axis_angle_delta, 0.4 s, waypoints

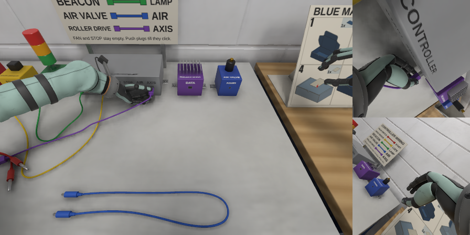R 536 -354 186, 58 28 -76, 69 33 65, 22, tips 13 22 105, 18 56 105, 4 56 105. L 648 93 40, 31 -95 -6, -3 -8 100, 7, tips 10 -28 104, 18 -48 105, 2 -47 103. Base. Head 0 34. Camera 207 -1 408, 66 0 -75, 0 -100 0

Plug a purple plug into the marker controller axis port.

right position: 0.3 0.0 -0.2; rotation: 0.04 1.00 0.00 0.1; gripper: 2.1; thumb: 0.1 0.0 0.0; index: 0.0 0.0 0.0; middle: 0.0 0.0 0.0
left position: 1.4 0.0 0.2; rotation: -0.50 -0.63 0.59 1.0; gripper: 0.0; thumb: 0.7 -3.3 -1.7; index: -0.2 2.1 -1.1; middle: 0.2 0.7 -0.3
base: 0.0 0.0 0.0
head: 0.0 -0.1
